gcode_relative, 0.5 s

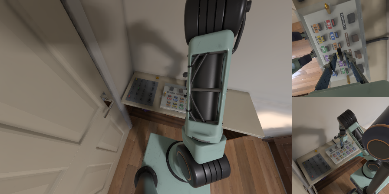R 463 -34 99, 0 0 -100, 100 2 0, 30. Base. Camera -13 155 702, 52 15 -84, 28 -96 0

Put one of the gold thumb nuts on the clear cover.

G91 G1 X7.9 Y-33.1 Z21.6 A-0.1 B0.2 C18.7 S40.3
